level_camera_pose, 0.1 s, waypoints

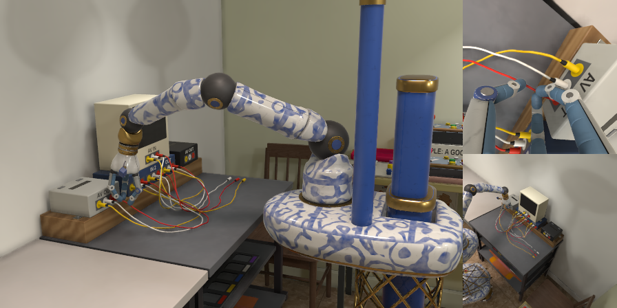R -355 505 1448, -21 98 2, -89 -20 41, 16, tips 0 -34 147, 6 -2 142, -7 -2 142. Base. Camera 608, 0 25 97, 100 2 0
R411626612479598502411480541016t500500500i500500500m500500500 B500500500

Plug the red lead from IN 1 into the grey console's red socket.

R410626612472596506413472542013i489500494m512501494 B500499500
